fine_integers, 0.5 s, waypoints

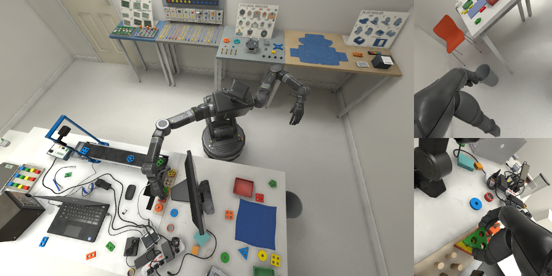R 597 -612 79, 0 0 -100, 100 4 0, 45, tips 15 17 124, 24 76 125, 7 76 126, -10 42 56, -22 42 51. L 247 471 73, 1 0 -100, -91 42 0, 96, tips 15 12 123, 21 -106 124, 4 -106 125, -13 -107 122, -28 -104 102. Base. Camera 842 -332 1163, -46 7 -88, 22 98 -3
59691,-61164,7933,-21718,-22662,-4,4454,1486,1657,12443,2425,7618,12547,661,7603,12569,-990,4239,5618,-2173,4153,5104,24726,47121,7331,-16848,26450,-16,9600,1505,1202,12308,2109,-10568,12423,399,-10621,12530,-1253,-10689,12155,-2814,-10438,10222,0,0,0

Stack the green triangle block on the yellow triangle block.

59679,-61133,6785,-21729,-22663,-14,2927,1621,3258,12212,2244,6754,12430,708,6808,12356,-1018,4178,5627,-2134,4154,5097,24716,47128,7333,-16843,26444,-6,9600,1505,1200,12308,2109,-10566,12423,399,-10620,12530,-1253,-10689,12154,-2814,-10438,10222,7,-1,2
